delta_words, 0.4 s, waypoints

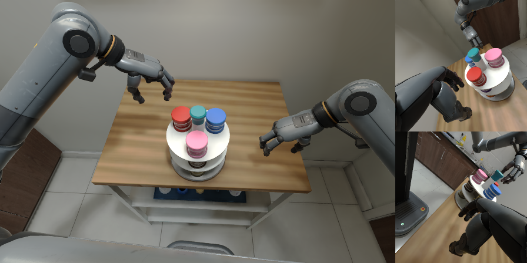R 239 485 276, 1 100 0, -100 1 1, 64, tips 16 6 123, 27 87 125, 6 87 124, -13 40 66. L -120 374 379, 1 100 1, -96 1 -27, 51, tips 17 -13 123, 27 -81 125, 6 -81 125, -13 -40 67. Base. Head 5 55. Camera 589, 0 82 57, 100 0 0

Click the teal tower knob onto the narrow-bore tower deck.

R right 0 tipaway 0 open 1t500500500i500500500m500500500r500500500 L left 33 down 40 away 19 ccw 9 close 1t500500500i500500500m500500500r500499500 B500500500 E499500
